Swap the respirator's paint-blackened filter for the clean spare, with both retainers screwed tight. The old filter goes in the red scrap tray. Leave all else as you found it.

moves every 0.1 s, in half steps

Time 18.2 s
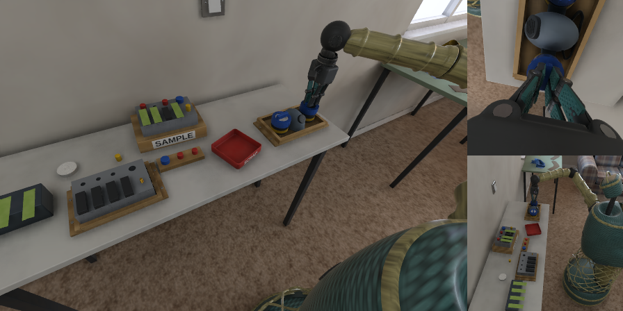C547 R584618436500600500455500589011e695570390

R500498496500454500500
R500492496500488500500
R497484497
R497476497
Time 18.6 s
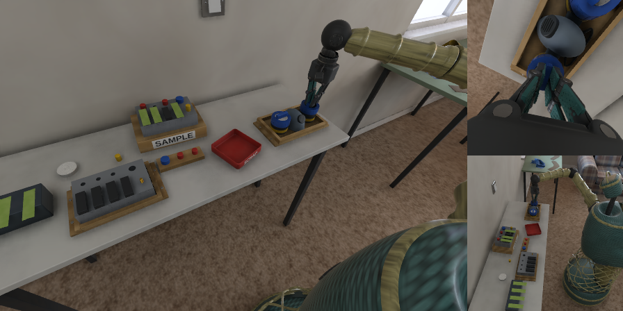C547 R584618436500600500430500572011e695570390

R498472499
R500476500500500500500
R500488500
hold
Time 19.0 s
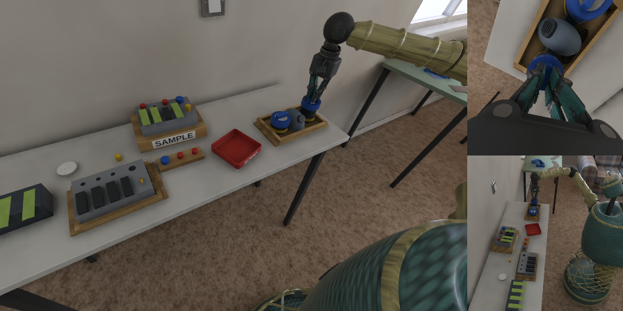C547 R584613436500600500430500572011e695568390

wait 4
R501500498
hold
hold
hold
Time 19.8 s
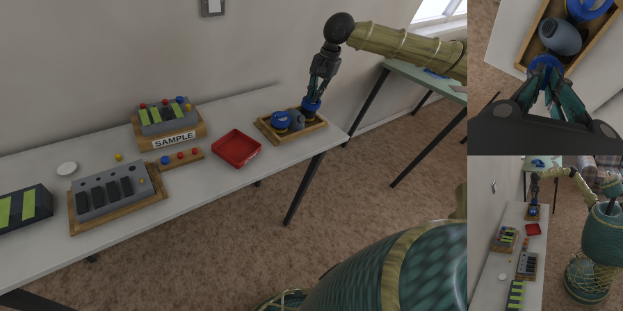C547 R584613436500600500430500572011e695569390

R497474501500502500500
R493450506500508500500
R476448527500528500500
R456464551500552500500
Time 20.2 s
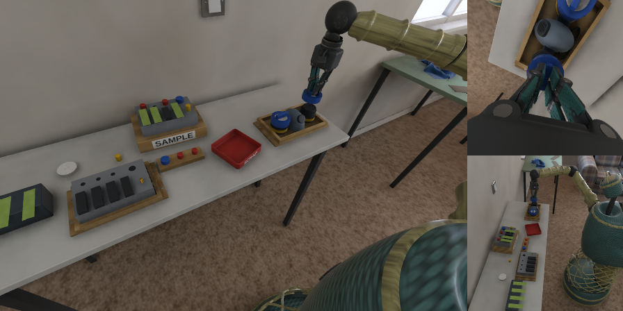C547 R582605438500600500438500578011e691564391

R445504568500568500500e432480531
R441540573500574500500
R443564574502574501500
R445572568502568501500
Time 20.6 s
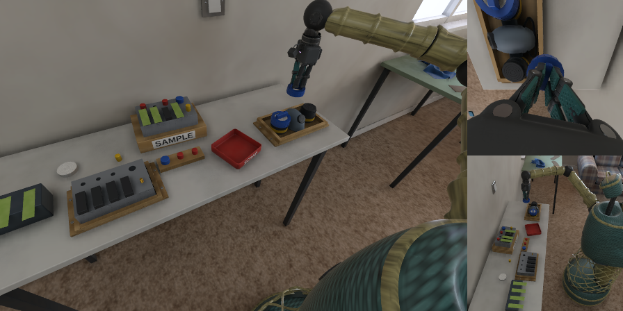C547 R570611454500600499486501599011e676561397

R451574558502560501500
R461576549502552501500
R475564531502534501500
R488546515502516501500
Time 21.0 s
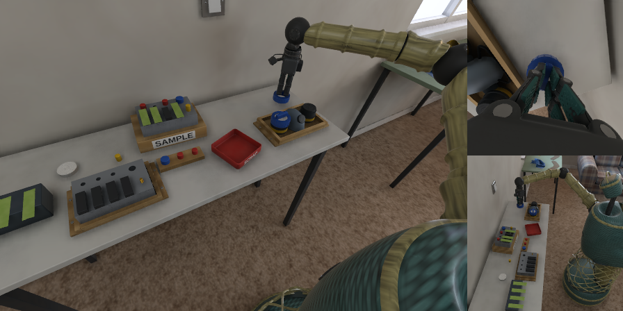C547 R562625464501600499522501598011e665564403

R496530505
R497520501502502501500
R498512499
R501504498500500500520
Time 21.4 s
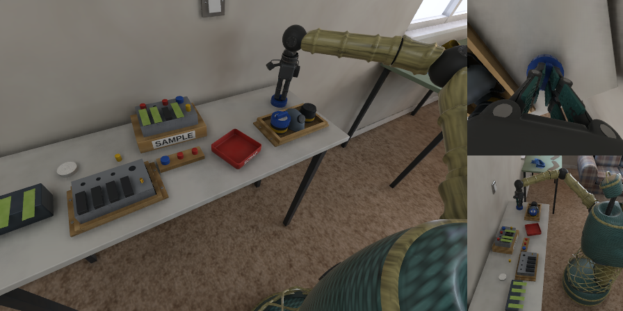C547 R561631465500600500526500596011e664565403

hold
hold
hold
hold
hold
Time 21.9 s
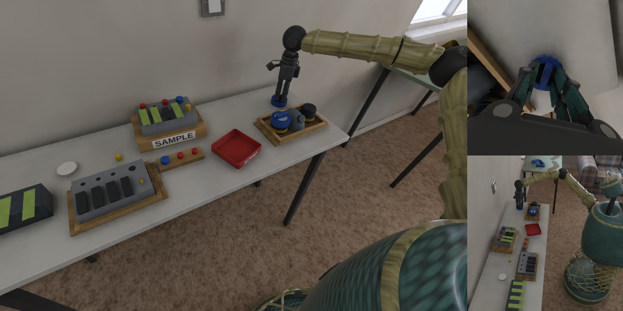C547 R561632465500600500526500597031e664566403

R499476497
R502450494502504501505
R512428481512520503500e529474481
R524420467522536504512e553470469
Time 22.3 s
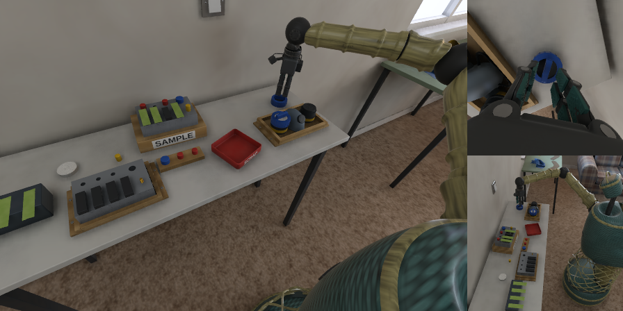C547 R562622464499600504533497594036e667562401

R533432455529548507500
R536448448533558513508
R539464445534560518500
R542472443532560521507
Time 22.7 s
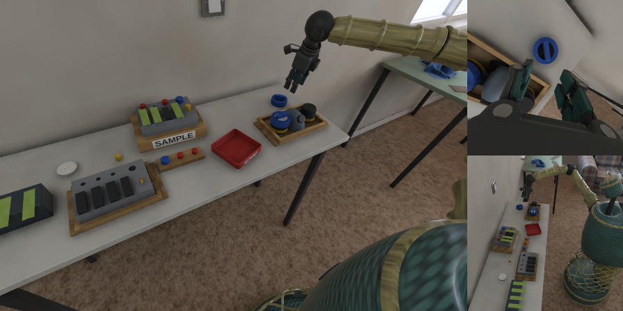C547 R570610453497596529568481570052e684557392

R539480445533558526500
R539486445532556528506e570522465
R539494445532552532500
R538506448532550534500
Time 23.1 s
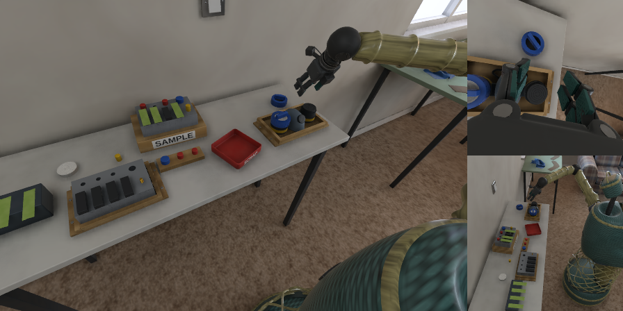C547 R579607441495584554594486531064e700561383

R530516458524540531500
R520522471516526524500
R510516485508514512500
R502506494
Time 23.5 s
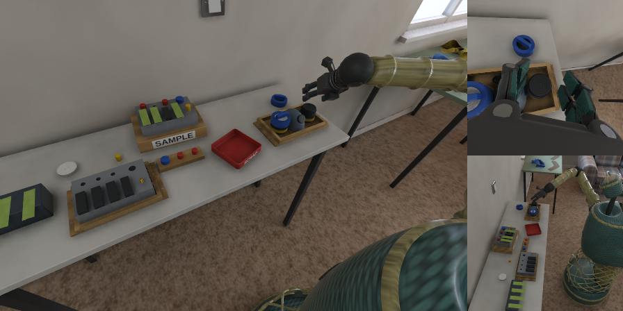C547 R584611434494574567600501509064e707568380

hold
hold
R500500500
hold
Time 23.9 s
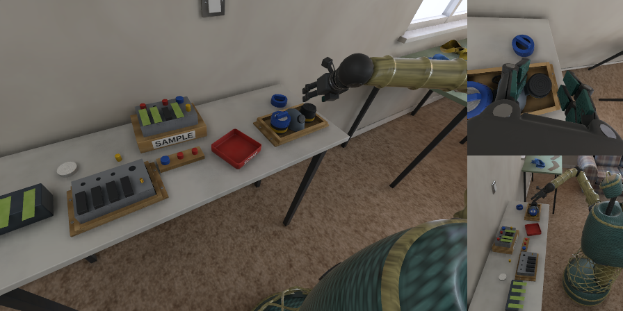C547 R584611434494574567600500508064e707567380

R500500500
R500500500
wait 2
R496520509
R494542519
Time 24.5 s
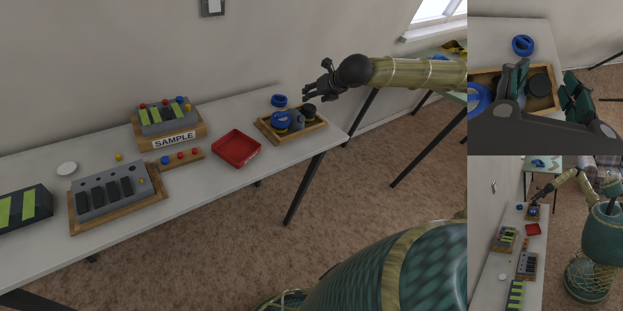C547 R584613435494574567600500508064e707568380

R497546518
R499534508
R500518500
R498504499
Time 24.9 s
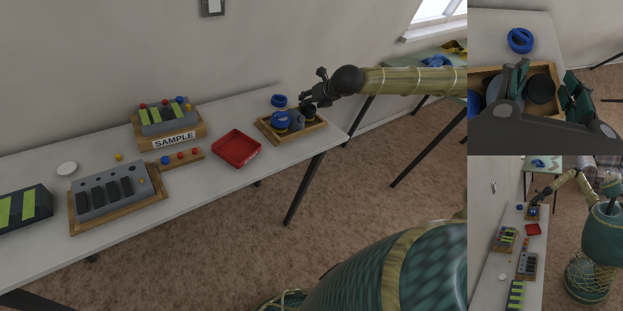C547 R584621437494574567600500508064e706570382

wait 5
R499498497
hold
hold
hold
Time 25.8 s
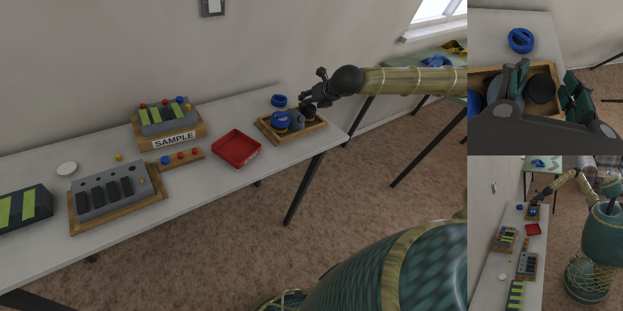C547 R584621437494574567600500508064e706570382

R500500500500500500485
hold
R498498499
R498498499
hold
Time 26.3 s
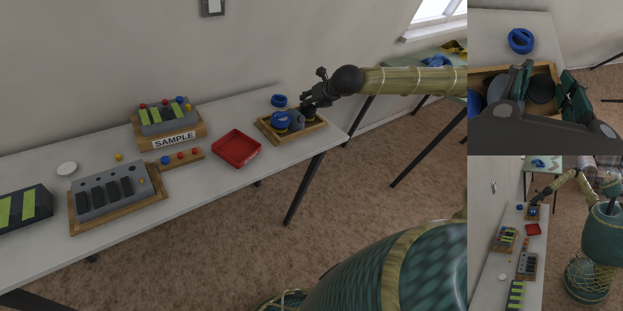C547 R584621437494574567600500508051e706570382

R500500500500500500497
hold
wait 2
R497474497
R492448493500498500500
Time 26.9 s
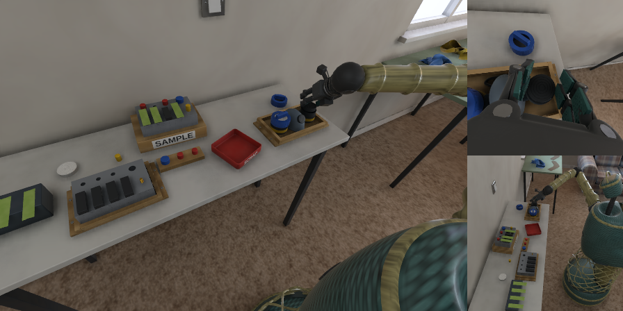C547 R583617437494574567600501509051e706569382

R468436477499492497500
R442438462499484497500
R419456449498478499500e457460517
R408480438497476501500e448464522
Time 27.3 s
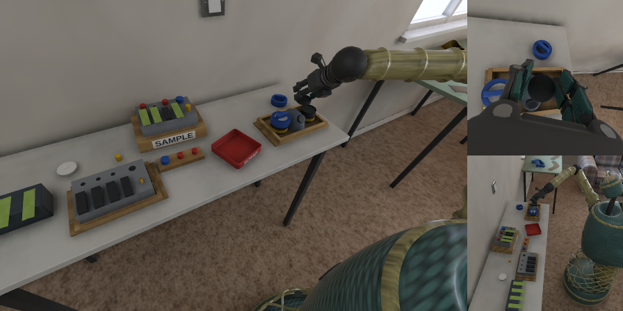C547 R570606428486575564598500521051e700561383

R402496433498474499500e438462527
R399502430498472499500
R399504430500470500500
R401504430499470502500
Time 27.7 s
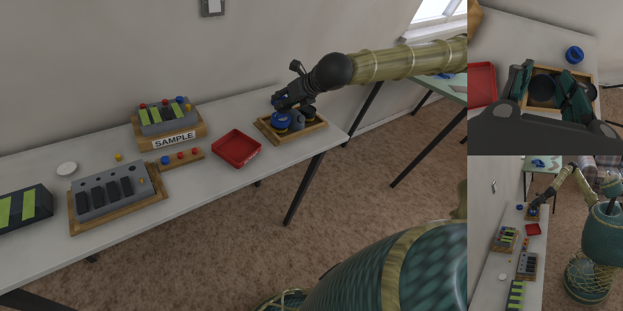C547 R548606413474576560591499541051e685552389

R400506432499472502500
R398506432499472502500e419474524
R401514430499472502500e419482524
R407526435501472503500e418490523
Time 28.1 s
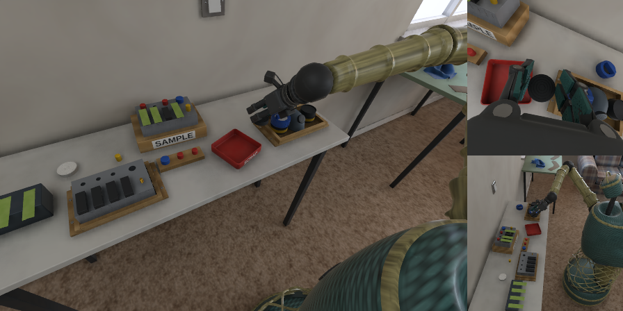C547 R527609398462575553581500559051e667545394

R415538443501474503500e421498525
R426550449501478503500e426506524
R445548461501484503500e440512521
R464540473502490501500e458514518
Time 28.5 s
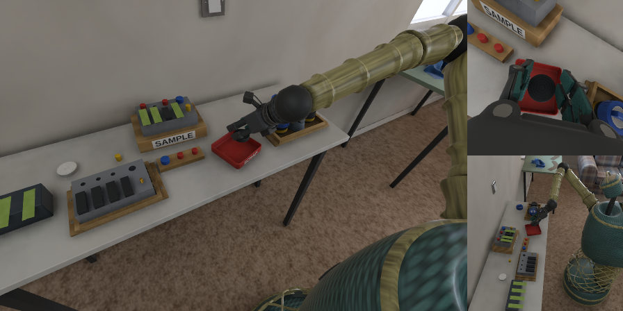C547 R512618388454574548572500569051e651545398

R482522486500494500500e479508509
hold
hold
hold
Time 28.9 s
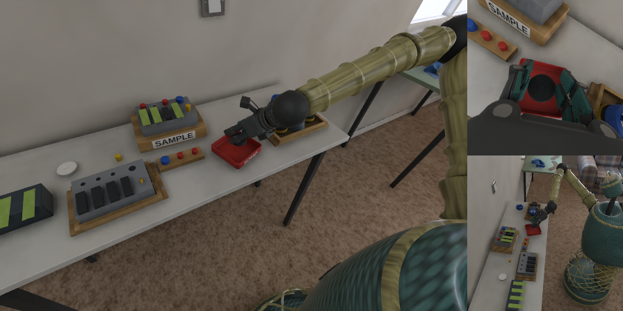C547 R511620387453575547571500571051e648546399

hold
hold
R496522505
R492544510
R490554509499500502500
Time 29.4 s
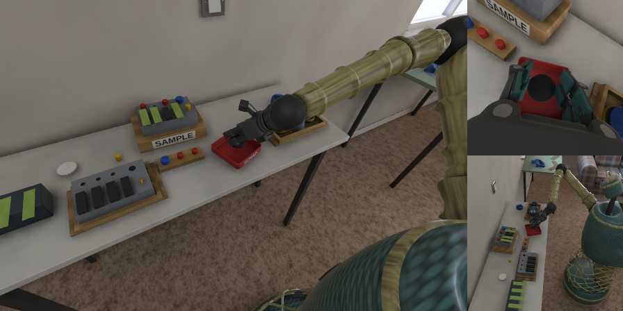C547 R511623388453575547571500570051e646548401

R493550506
R497536501
R498522499
R501510498
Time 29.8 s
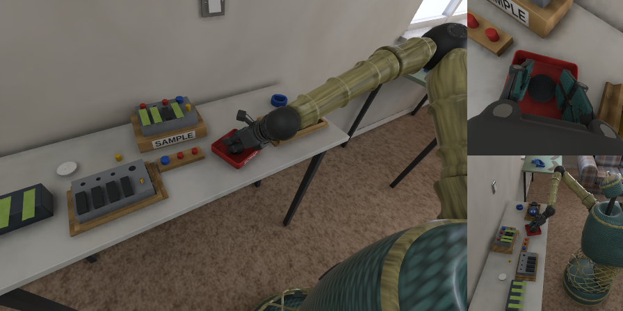C547 R509633389452574547571501571051e644553403

R500504500500500500516
hold
hold
hold
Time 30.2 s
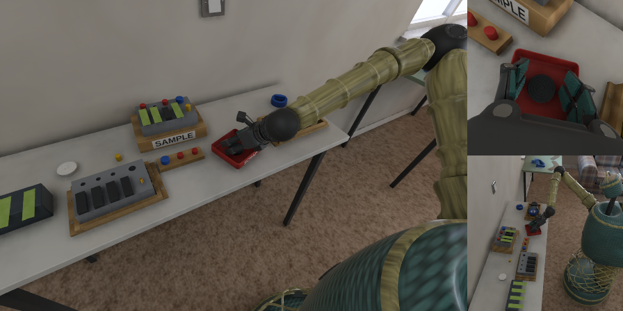C547 R509634389452574547571501571068e644553403

hold
hold
R500472500
R496444499
R480420492501494498500e500462483
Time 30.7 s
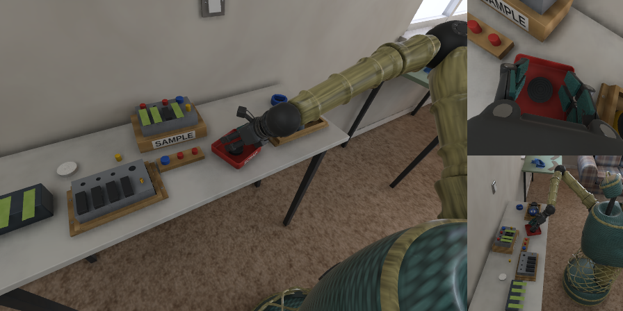C547 R509628389452574547571501570068e645550402

R455412489501490498500
R427418484500484500500
R407434478499478502503
R394450475499476502500
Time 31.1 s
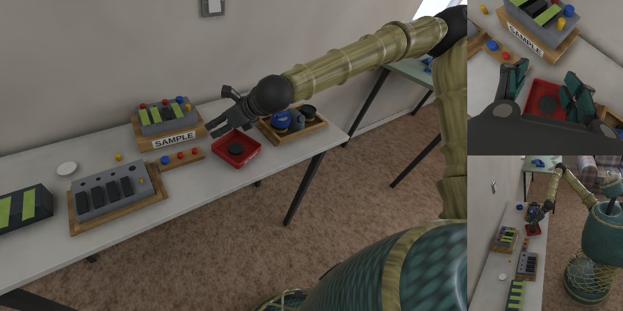C547 R495611386448575541562500578069e637542399

R385462476499474502503e416496501
R377470473500472504500
R377476473502472505500
R376476472502472505500
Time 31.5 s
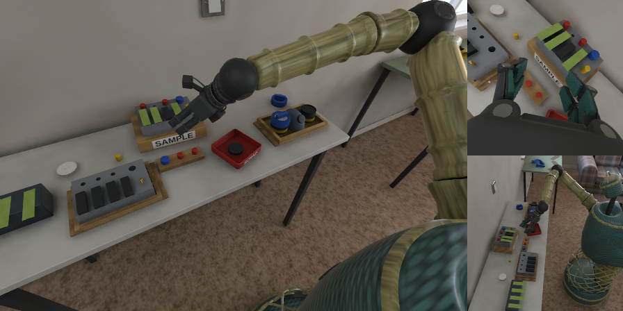C547 R469603380439574530545501589072e617541398

R374478471502472507500
R376478472502472507500e406528499
R377476473502472507503
R377476473502472507500
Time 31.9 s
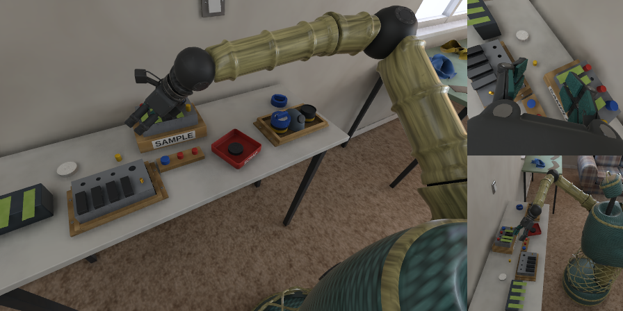C547 R441598373432571517525502597072e596545397

R377476475502474507500
R377480475500474506500
R378492475500472504500
R382514477502474505500
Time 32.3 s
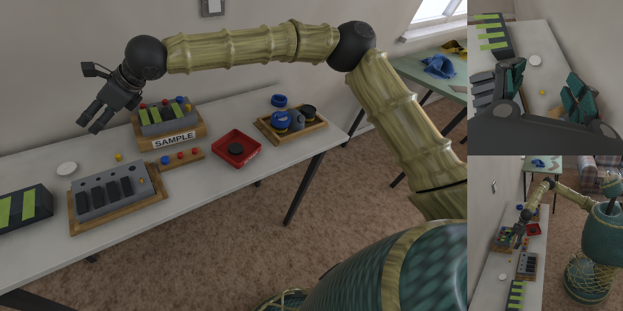C547 R414594367428570502505502600075e573554393

R389538477503478503500
R405562479501480503500
R419578483502482501500
R430592487503486499500
